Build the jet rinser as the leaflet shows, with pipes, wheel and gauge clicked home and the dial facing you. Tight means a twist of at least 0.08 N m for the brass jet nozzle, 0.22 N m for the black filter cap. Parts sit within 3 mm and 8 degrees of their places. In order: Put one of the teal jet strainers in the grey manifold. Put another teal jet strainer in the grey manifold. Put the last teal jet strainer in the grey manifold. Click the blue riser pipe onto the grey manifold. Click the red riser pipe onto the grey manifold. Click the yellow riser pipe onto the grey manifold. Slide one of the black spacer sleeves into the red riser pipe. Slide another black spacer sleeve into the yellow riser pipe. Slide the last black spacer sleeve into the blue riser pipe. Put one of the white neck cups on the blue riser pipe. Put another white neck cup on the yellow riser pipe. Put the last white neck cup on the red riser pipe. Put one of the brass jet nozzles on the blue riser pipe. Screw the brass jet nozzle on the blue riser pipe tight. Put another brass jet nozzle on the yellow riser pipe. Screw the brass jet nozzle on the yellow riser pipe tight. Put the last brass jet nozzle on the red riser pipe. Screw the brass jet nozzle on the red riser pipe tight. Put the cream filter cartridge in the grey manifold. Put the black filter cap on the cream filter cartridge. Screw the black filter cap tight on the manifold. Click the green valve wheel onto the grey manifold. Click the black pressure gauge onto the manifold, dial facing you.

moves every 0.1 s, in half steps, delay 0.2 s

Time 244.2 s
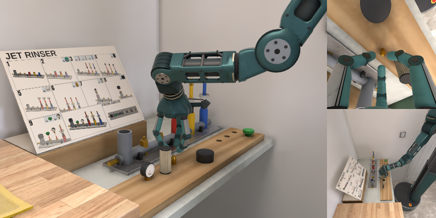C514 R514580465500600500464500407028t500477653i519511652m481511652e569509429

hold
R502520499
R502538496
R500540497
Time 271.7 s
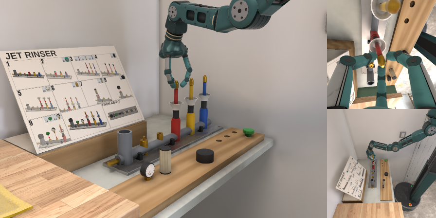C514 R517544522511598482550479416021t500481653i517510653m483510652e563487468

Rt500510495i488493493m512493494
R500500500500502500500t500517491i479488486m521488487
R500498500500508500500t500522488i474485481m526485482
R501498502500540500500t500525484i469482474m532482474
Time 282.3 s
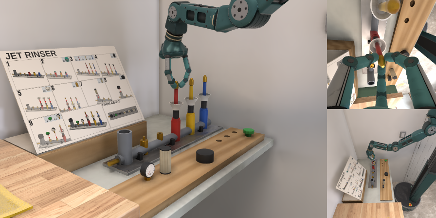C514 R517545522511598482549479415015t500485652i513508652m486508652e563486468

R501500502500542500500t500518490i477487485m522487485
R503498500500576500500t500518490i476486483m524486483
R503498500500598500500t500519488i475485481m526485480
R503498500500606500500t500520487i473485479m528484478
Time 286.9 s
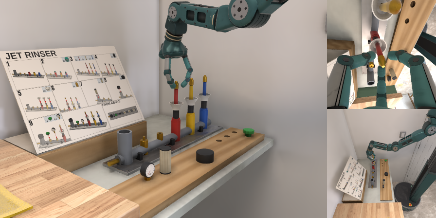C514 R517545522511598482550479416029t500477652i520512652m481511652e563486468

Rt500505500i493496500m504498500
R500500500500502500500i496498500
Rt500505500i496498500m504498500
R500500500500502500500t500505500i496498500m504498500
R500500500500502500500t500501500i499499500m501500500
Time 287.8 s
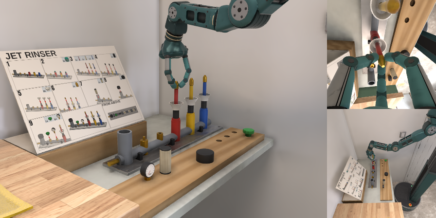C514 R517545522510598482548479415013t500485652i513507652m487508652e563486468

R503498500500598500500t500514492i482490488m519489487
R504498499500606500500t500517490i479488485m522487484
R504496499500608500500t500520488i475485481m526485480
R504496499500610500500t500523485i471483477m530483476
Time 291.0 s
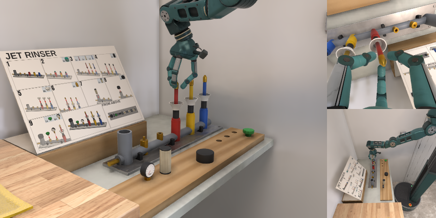C514 R518545522480598492408479466027t500478652i519511652m481511652e557476472

R497502503500394500500
R498500501500402500500
R498500501502436499500
R500500500501474502500
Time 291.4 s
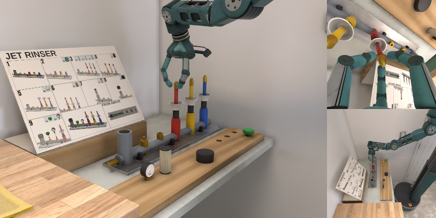C514 R517545522491598481456479413027t500478652i519511652m481511652e560482469

hold
R502500499500500500500
hold
Rt500502500i498499500m502499500
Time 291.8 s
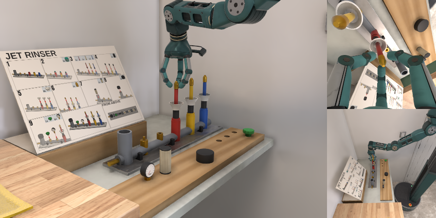C514 R517545522494598480475479406027t500478652i519511652m481511652e560483469

Rt500505500i496498500m504498500
R500500500500502500500i496498500
Rt500505500i496497500m504498500
R500500500500502500500t500504500i496497500m504498500
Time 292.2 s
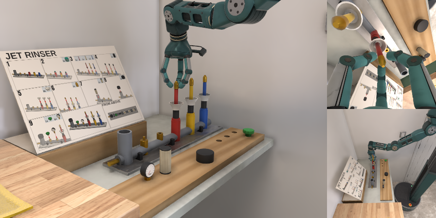C514 R517545522495598480474479406020t500482652i517510653m484509652e560483469

Rt500503499i495497498m505497498
R500500500500502500500t500514493i482490489m518490489
Rt500516491i480488486m521488486
R500498500500510500500i481489488m519489488
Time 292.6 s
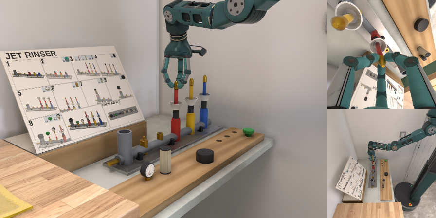C514 R517545522495598480473479406012t500486652i512507652m487507652e560483469

R502498499500548500500t500515492i480489487m520488487
R503498497498588501500t500516492i479488486m522488486
R503496497498614501500t500516491m522487485
R503496497500622500500t500517490i477487484m526485482
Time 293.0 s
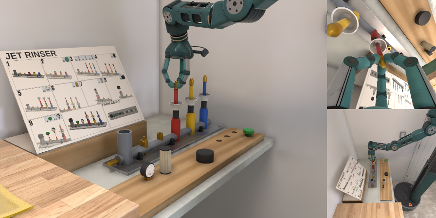C514 R517545522490598482454479414009t500488651i511506651m487507651e560482469

R500498497502626499500t500518489i476487483m528484479
R500498497499618498500t500519488i474485480m529483477
R499496498500578500500t500516490i475486482m529483478
R500496503500534500500t500515491i477487483m528484479
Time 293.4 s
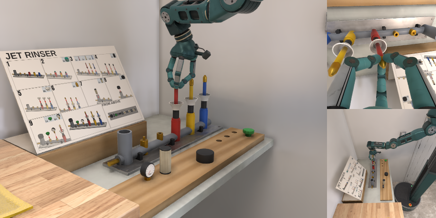C514 R518545522479598497403479486008t500490650i510506651m486508652e556474473

R498496504
Rt500515491i476487482m530483477
Rt500512494i481490488m524486484
Rt500504498i493496496m509495495
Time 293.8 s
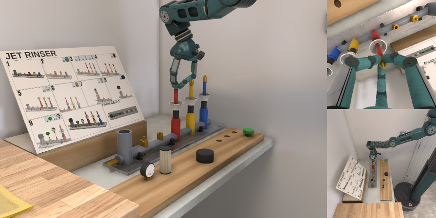C514 R518545521480598500402480499008t500491649i510506651m486508652e556473473

Rt500499500i501500500m499500500
R497496505498500501500t500499500
R497498505498498501500t500498500i501501500m499501500
R497498503t500498499i501500499m498501499
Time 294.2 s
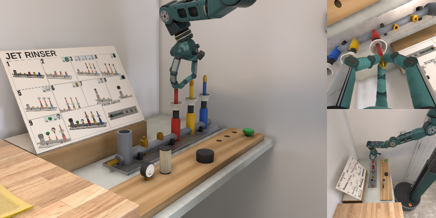C514 R518545521480598500402480500012t500489650i512507651m484509653e556472474

R497498503501490502500t500495500i504502499m496502500
R497500503501452502500t500491502i505503500
R498500504500410500500t500491502i506503500m498501500
R500500503500384500500t500495502i503502501
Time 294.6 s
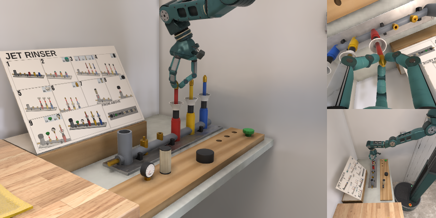C514 R517545522479598499402479494019t500485650i515509651m482511653e556472474

R500500503500378500500t500498501
R498502501500376500500
R497500503502384499500
R498500501503424500500
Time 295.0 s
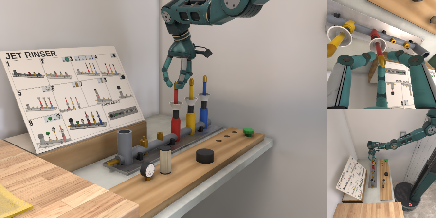C514 R517545522488598482445479419028t500478652i519511652m481511652e559481470

R500500500501468502500
hold
hold
R500478500t500496500i503502500m497502500
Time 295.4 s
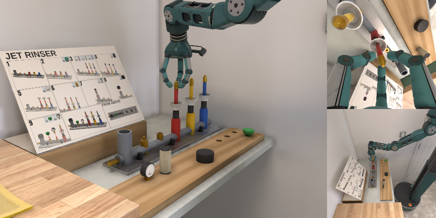C514 R517545522495598480475479405028t500478652i519511652m481511652e560484468

R500454497t500492500i507504500m493504500
R497440484502500499500
R495446463
R492466434504498499500
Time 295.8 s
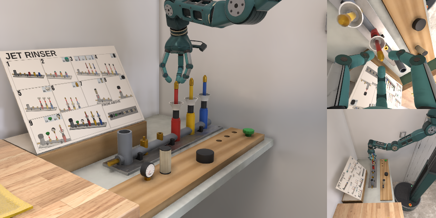C514 R517537522494598481475480405040t500471652i524514652m476514652e561484468

R488490411506498498500
R486512397507498496500
R486524397507498496500
R486536399507498496500
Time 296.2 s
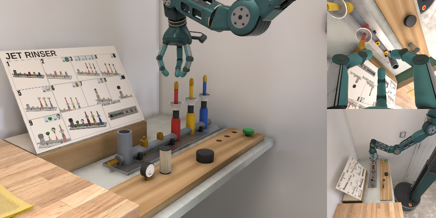C514 R515534505496599485476484404043t500470652i526515652m474515652e561494456

R486540402506498498500
R487544404506498498500
R488546405506498498500
R488550408506498498500
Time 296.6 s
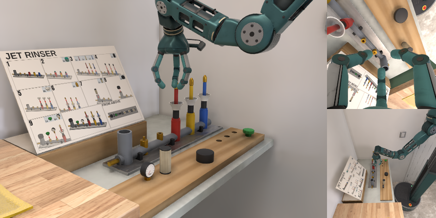C514 R512541485497600490477490403044t500470652i526515652m474515652e564503442

R487554409507498499500
R488558411507498499500
R488562414506500498500
R490564420506500498500
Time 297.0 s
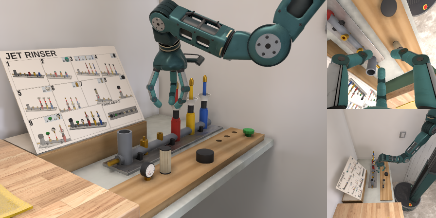C514 R510552467499600496478496403044t500470652i526515652m474515652e568508431

R491568430506498498500
R493562448
R496550470
R498528488
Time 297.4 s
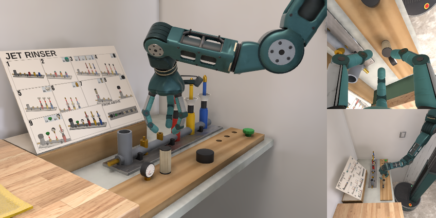C514 R508564453500600500478500402044t500470652i526515652m474515652e569510425

R499510496
hold
hold
hold
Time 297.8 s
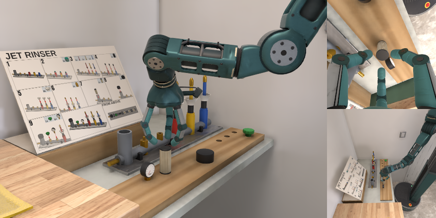C514 R508569451500600500478500402044t500470652i526515652m474515652e569510423

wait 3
R501516502
R502534499
R502536499
R500526500
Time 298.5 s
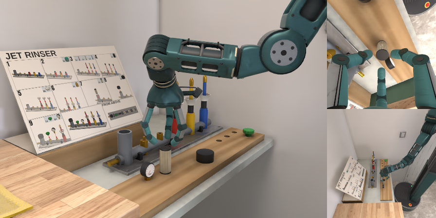C514 R508571451500600499479500402044t500470652i526515652m474515652e569510423

R500514500
hold
hold
hold
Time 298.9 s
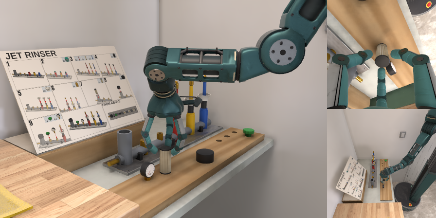C514 R508576451500600499478500402044t500470652i526515652m474515652e569510423

Rt500502500i498499500m502499500
Rt500504500i496498500m504498500
Rt500504500
Rt500504500i496498500m504498500
Rt500504500i496498500m504498500
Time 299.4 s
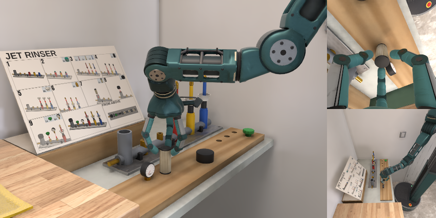C514 R508576451500600499479500402037t500473652i523514652m477514652e569510423

Rt500504500i496498500m504498500
Rt500503499i496498498m505497498
Rt500513494i483490491m518490490
Rt500522489i473484483m528484482
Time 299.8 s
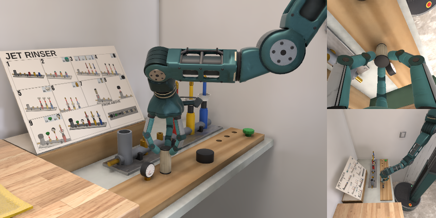C514 R508576451500600499479500402029t500478652i520512652m480511652e569510423

Rt500524487i470483480m530482479
R500498500t500525485i468481476m532481476
R500492500t500524486i469482478m531482478
R500482500m530483478
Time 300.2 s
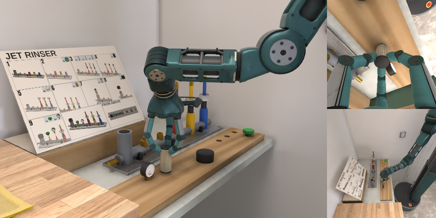C514 R508576451500600499479500402023t500481651i518510651m483510651e569510423

R500468500
R500460500
R500472500
hold
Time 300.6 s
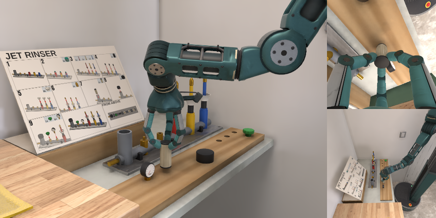C514 R508570451500600500479500402023t500481650i518510651m483510651e569510423

R500498500
hold
R498496501
R491478508
R480454514501498502500
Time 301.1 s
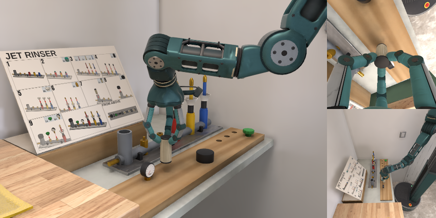C514 R508569451500600499479500402023t500481650i518510651m483510651e569510423

R464432525501496502500
R453424534500494500500
R443418540500492500500
R441418542500492497500
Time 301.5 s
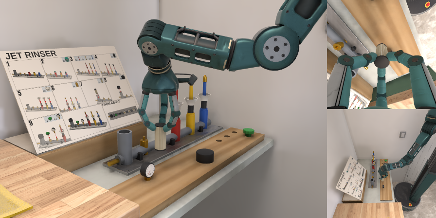C514 R501557455499600500481500402023t500481650i518510651m483510651e563506426

R439420543502492499500
R438422544500492500500
R438424544500492500500
R438428544501492502500
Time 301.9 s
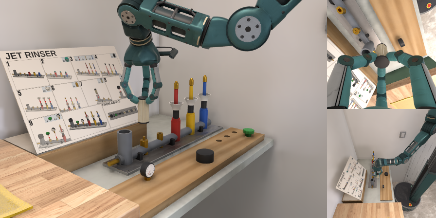C514 R489541464500600500487500401023t500481650i518510651m483510651e550495431

R447446537501494502500
R459464526498496501500
R479482515
hold
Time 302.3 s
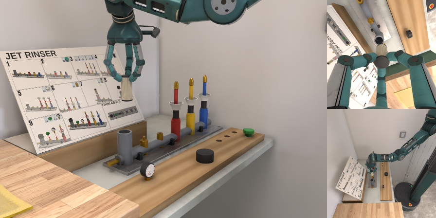C514 R478529471500600500491500400023t500481650i518510651m483510651e539482436

R502500499501500502500
hold
hold
hold
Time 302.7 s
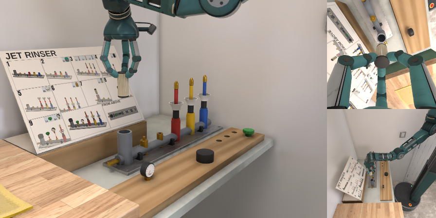C514 R477528472500600500491500400023t500481650i518510651m483510651e539481437

hold
hold
R500502500
hold
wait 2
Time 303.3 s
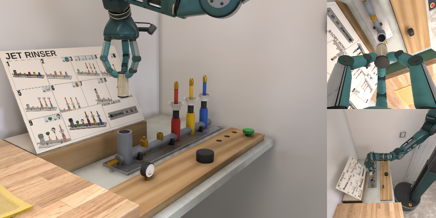C514 R477528472500600500491500400023t500481650i518510651m483510651e539481437

R500504500
R501514502e498514501
R501530502e498530501
R501546502e500542500
R500550500e500542500
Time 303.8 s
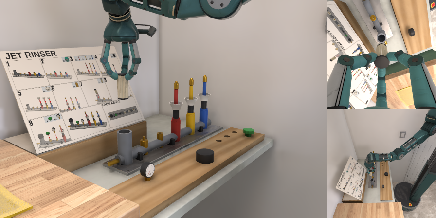C514 R477532472500600500491500400023t500481650i518510651m483510651e539484437

R500548500e500540500
R500540500e499538498
R500536500e497538500
R500538500m531483479e499540498
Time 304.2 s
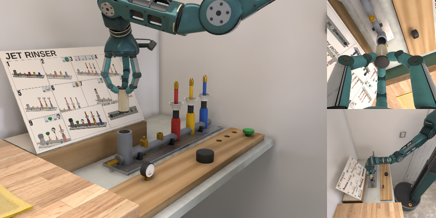C514 R477541472500600500491500400023t500481650i518510651m483510651e539492437

R500540500e500542500
R500540500e500542500
R500538500m530484479e500542500
R500530500e497540500
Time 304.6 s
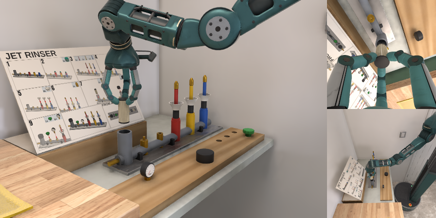C514 R477548472500600500491500400023t500481650i518510651m483510651e539498437

Re497526500
R500502500t500523487i470482478m530484479
Rm530484479
Ri470482479m530484480
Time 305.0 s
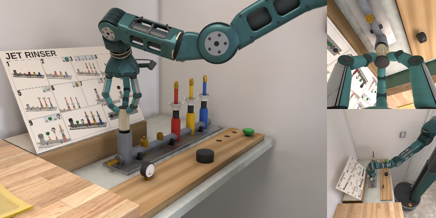C514 R477553472500600500491500400023t500481650i518510651m483510651e538506437

hold
Rm530484480
R503506500m530484480
R503510500i470482479m530484480
R502514499i470482479m530484480
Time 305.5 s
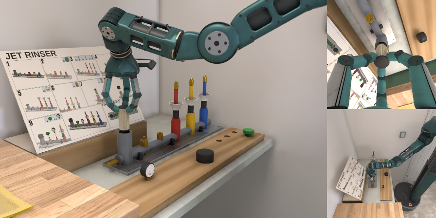C514 R477554472500600500491500400023t500481650i518510651m483510651e539506437

R500516500i470482479m530485480
R500526500i470482479m529485480
R500534500i470482479m529485480
R500540500i470482479m530485480
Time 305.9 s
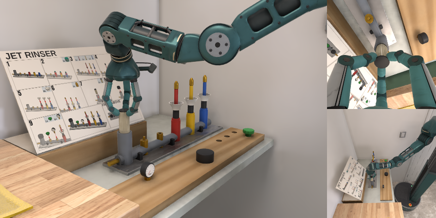C514 R477557472500600500491500400023t500481650i518510651m483510651e539507437

R500542500i470482479m530485480
R500540500i470482479m530485480
R500532500i470482479m530485480
R500522500i470482479m530485480
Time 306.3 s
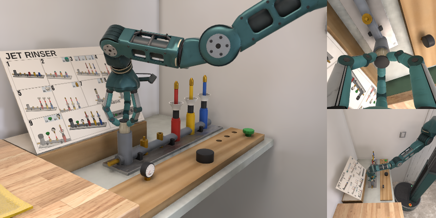C514 R477566472500600500491500400023t500481650i518510651m483510651e539507436

R500514500i470482479m530485480
Ri470482479m530485480
Ri470482479m530485480
Ri470482479m530485480
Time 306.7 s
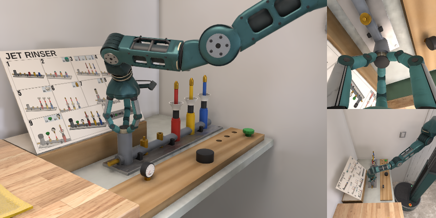C514 R477569472500600500491500400023t500481650i518510651m483510651e539507436

Ri470482479m530485480
Rt500519490i475485484m525487485
Rt500507497i490494496m510495496
Rt500499500i500500501m500500501
Rt500499500i501500500m499500500
Rt500499500i501501500m499501500
Rt500499499i502501499m498501499
Rt500495500i504503500m495503500
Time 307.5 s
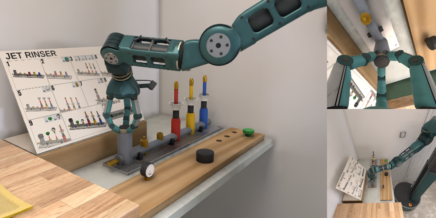C514 R477568472499600500491500400026t500478651i519511651m482511652e539507436

Rt500493501i506504501m493504501
Ri508504502m492505502
Ri508505502m495503501
Rt500498501i503502501m498501501
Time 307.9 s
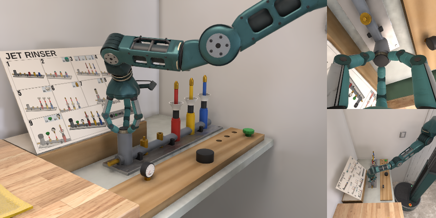C514 R477569472500600500491500400034t500474651i521512650m478513651e539507436

Ri500500501
hold
Ri499499500
hold
R501498502t500498500i501501500m499501500
R506482500t500492500i506504500m494503500
R516466500t500489500i509505500m491505500
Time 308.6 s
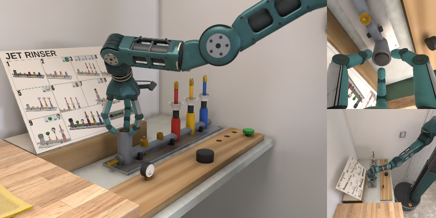C514 R477569472500600500491500400044t500470653i527515653m473515653e539507436

R545466501
R578478500
R604496499499498498500
R611508498
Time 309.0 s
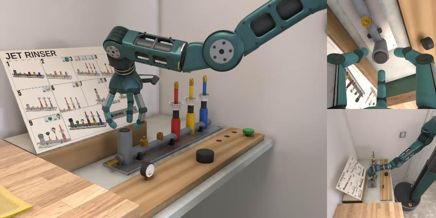C514 R483563472499600500491500400064t500459653i535520653m465520653e547516436

R614522499
R612528500
R612534500
R608536501502498499500
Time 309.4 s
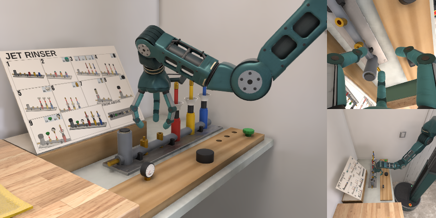C514 R502565472499600500492500400066t500459653i535520653m464521653e560528434

R607542499
R601546499
R581548497
R555542501
